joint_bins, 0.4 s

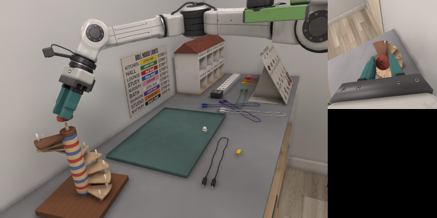R joints 20 94 -96 74 -69 52 -26, 905 317 284, 17 58 -80, 96 -28 0, 38. Torso joints 407. Base. Camera 351 672 509, 51 -77 -38, -85 -51 -10

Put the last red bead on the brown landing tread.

126 132 124 128 133 125 128 81 125 128 128 128
